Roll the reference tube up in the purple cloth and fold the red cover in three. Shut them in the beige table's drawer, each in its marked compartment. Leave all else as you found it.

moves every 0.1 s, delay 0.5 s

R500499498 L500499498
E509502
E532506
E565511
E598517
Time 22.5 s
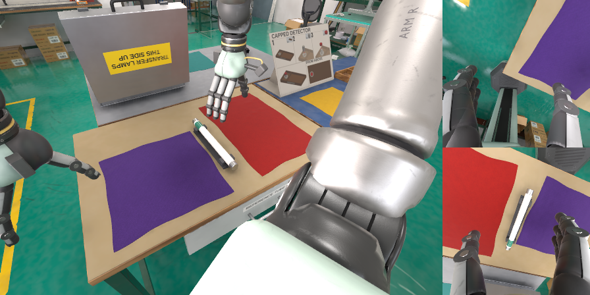C542 R509576380501600499441500419126t500425645i523574647m500574647r477574647e565493329 L425580302500600500559500581126t500576645i523426647m500426647r477426647e416497227 E446542

E622521
E633524
E629523
E610520
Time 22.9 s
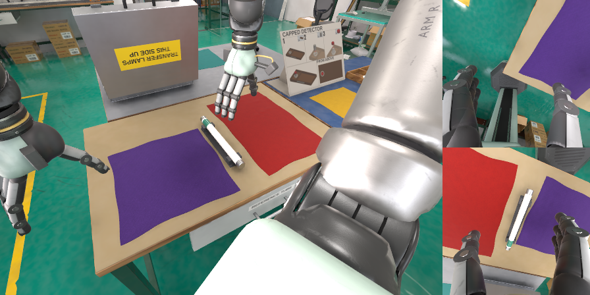C543 R520576379501600499436500423126t500425645i523574647m500574647r477574647e572492325 L430580307500600500564500577126t500576645i523426647m500426647r477426647e416496233 E450543

E579514
hold
hold
hold
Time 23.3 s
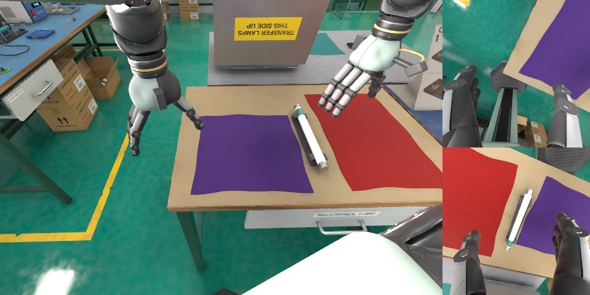C548 R593574351500600499406500465126t500425645i523574647m500574647r477574647e611490278 L479578333500600500594500535126t500576645i523426647m500426647r477426647e430494276 E480548

hold
hold
hold
hold
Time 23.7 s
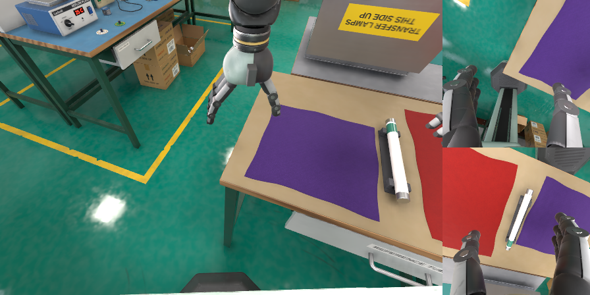C551 R628573315500600499400500498126t500425645i523574647m500574647r477574647e622489240 L515576336500600500600500502126t500576645i523426647m500426647r477426647e450493297 E499551

R499498499 L499499499
R499495499e500496502 L499496499e502497501
R499490499e500491502 L499490499e502492501
R499485499e500486502 L499485499e502486501
R499480498e500482502 L499481499e502482500
R499476498e499479502 L499477498e502479499
R499472499e497477502 L499472498e503478498
